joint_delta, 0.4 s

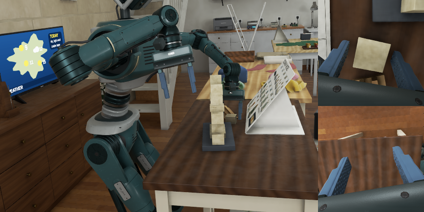R joints 117 89 -92 138 -87 107 -50, 304 -365 290, 19 -19 -96, -98 -14 -17, 66. L joints 80 60 -107 109 85 -59 -48, 395 237 30, -3 -20 -98, -99 11 0, 66. Torso joints 414. Base. Camera 522 -1350 522, -27 93 -26, 96 26 -7

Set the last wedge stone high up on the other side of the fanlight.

L491495498494493509502500
